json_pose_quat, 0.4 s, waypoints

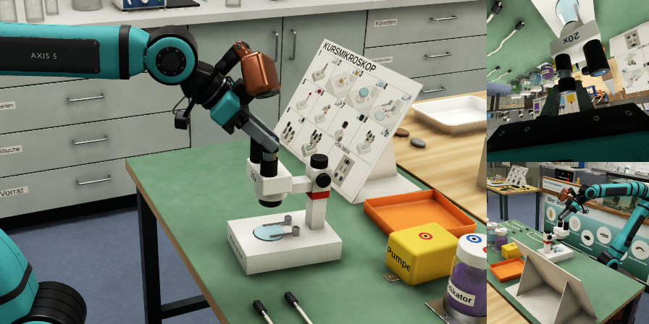R 372 -293 254, 53 -51 -68, 70 72 0, 29. Camera -392 -940 685, 66 61 -43, 69 -73 1
{"arm": {"position": [0.372, -0.293, 0.254], "rotation": [0.372, 0.345, 0.848, -0.152], "gripper": 0.029}}

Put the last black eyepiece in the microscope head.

{"arm": {"position": [0.372, -0.293, 0.242], "gripper": 0.000}}
